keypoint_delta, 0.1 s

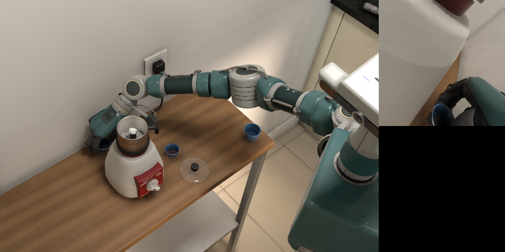R -186 1193 859, -16 99 -1, -76 -13 -63, 38, tips 15 19 124, 24 72 125, 7 72 125, -10 40 59, -21 39 53. Base. Camera 2074, 5 78 62, 100 -6 0

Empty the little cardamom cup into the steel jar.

R500497500489498491512502509t502521495i499490498m499491497r500501498l500501498 B500500500
